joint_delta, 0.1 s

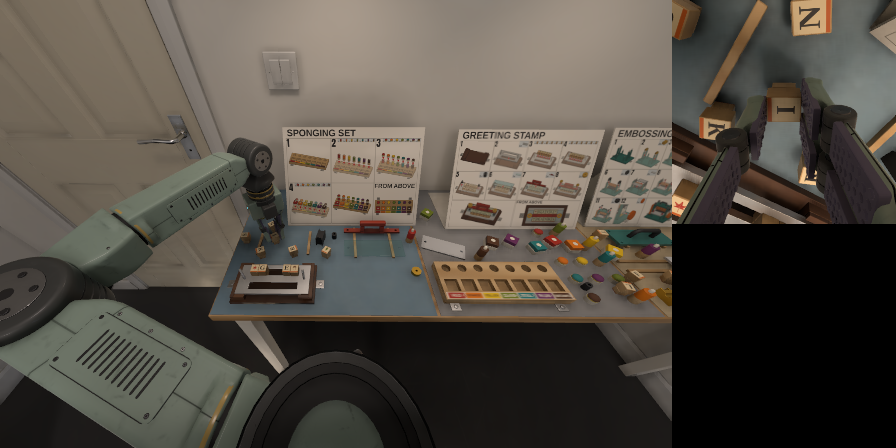R joints -76 99 87 106 80 90 -64, 675 183 50, 0 0 -100, 55 -83 0, 23. Torso joints 608. Base. Head 0 46. Camera 237 0 539, 70 0 -72, 0 -100 0

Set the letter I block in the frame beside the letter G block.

R498527467489465526505495
